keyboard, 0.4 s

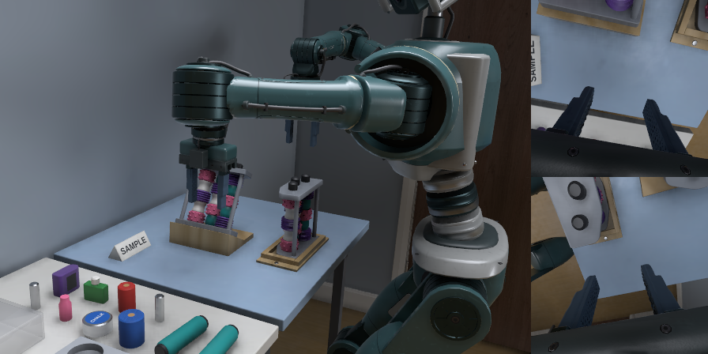R 98 267 1271, 0 100 0, -90 0 43, 52. L -107 357 1056, -1 100 0, 89 1 -45, 60. Base. Camera 510, 1 28 96, 100 -4 0

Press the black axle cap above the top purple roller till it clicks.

R> a2 r11 w20 z8
